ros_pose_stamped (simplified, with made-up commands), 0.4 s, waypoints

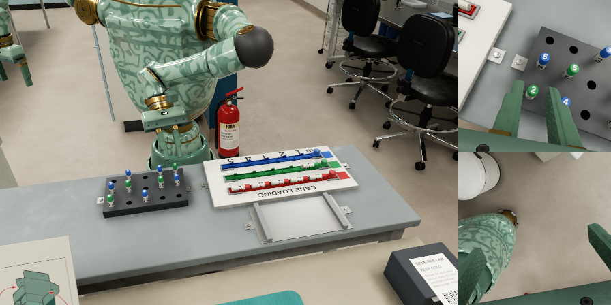R 319 -431 966, 0 0 -100, 0 -100 0, 110. L 445 261 924, 47 46 -75, 70 -72 0, 24. Base. Camera 1077 692 1457, -75 -32 -57, -39 92 0
right_pose: {position: {x: 0.3194, y: -0.4307, z: 0.9658}, orientation: {x: 1.000, y: -0.002, z: 0.001, w: 0.002}}
right_gripper: {position: 0.1100}
left_pose: {position: {x: 0.4453, y: 0.2611, z: 0.9238}, orientation: {x: -0.868, y: -0.353, z: -0.324, w: 0.133}}
left_gripper: {position: 0.0240}
base: {forward: 0.0000, left: 0.0000, turn_left: 0.000}

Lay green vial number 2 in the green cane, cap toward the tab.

right_pose: {position: {x: 0.3193, y: -0.4306, z: 0.9658}, orientation: {x: 1.000, y: -0.002, z: 0.001, w: 0.002}}
left_pose: {position: {x: 0.4454, y: 0.2616, z: 0.8940}, orientation: {x: -0.868, y: -0.354, z: -0.323, w: 0.132}}
